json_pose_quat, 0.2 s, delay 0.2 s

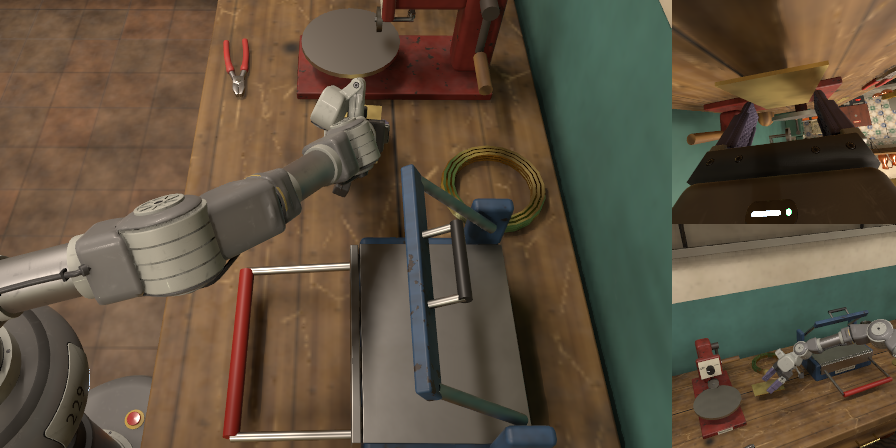R 602 468 78, 7 76 -64, -100 9 0, 79. Camera 565 -298 923, 0 55 -84, 100 1 0
{"arm": {"position": [0.602, 0.468, 0.078], "rotation": [0.314, -0.611, 0.670, 0.284], "gripper": 0.079}}

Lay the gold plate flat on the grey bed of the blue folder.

{"arm": {"position": [0.601, 0.378, 0.115], "rotation": [0.353, -0.496, 0.759, 0.233], "gripper": 0.069}}
